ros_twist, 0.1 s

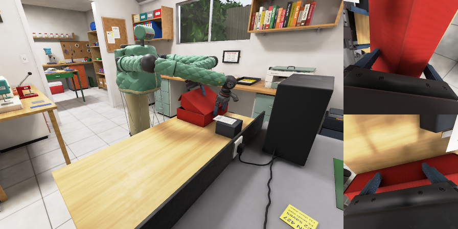R 964 -90 61, -21 0 -98, 0 -100 0, 110. L 775 -74 129, 46 -1 -89, -89 0 -46, 110. Base. Camera 1409 -1026 468, -63 67 -39, 73 68 -2

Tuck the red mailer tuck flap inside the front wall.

right_twist: {linear: {x: 0.000, y: 0.000, z: 0.000}, angular: {x: 0.00, y: 0.00, z: 0.00}}
right_gripper: {position: 0.110}
left_twist: {linear: {x: -0.032, y: 0.000, z: 0.003}, angular: {x: 0.00, y: -0.08, z: -0.02}}
left_gripper: {position: 0.110}
cmd_vel: {linear: {x: 0.000, y: 0.000}, angular: {z: 0.00}}
